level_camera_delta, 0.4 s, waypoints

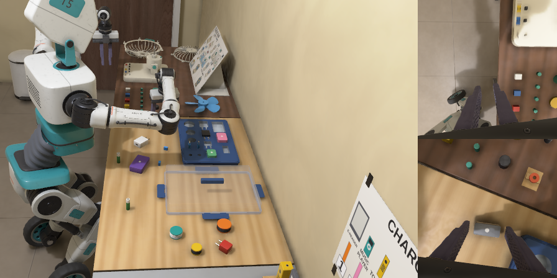R -125 1051 1763, -8 98 19, 93 0 36, 76. L -449 930 2081, 0 100 1, 96 0 28, 26. Base. Camera 1091, 5 55 84, 100 -10 0

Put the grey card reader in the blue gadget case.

R501508500500500500500 B500500500
